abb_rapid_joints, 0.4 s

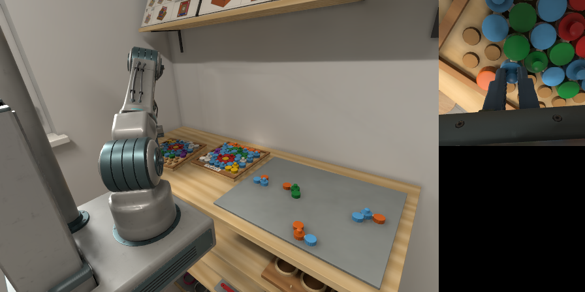R joints -47 56 18 78 -19 50 12, 390 519 52, -1 0 -100, 84 -54 -1, 13. Torso joints 540. Base. Camera -123 -471 524, 63 66 -41, 69 -72 -9
MoveAbsJ [-46.8,55.6,17.8,77.7,-18.5,49.8,12.0], vmax, fine, tool0;
g_MoveTo 12.5;
Set_torso [540.3];
Set_base [0.0,0.0,0.0];

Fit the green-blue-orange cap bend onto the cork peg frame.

MoveAbsJ [-46.9,56.4,17.5,77.8,-18.7,48.9,12.1], vmax, fine, tool0;
g_MoveTo 0.0;
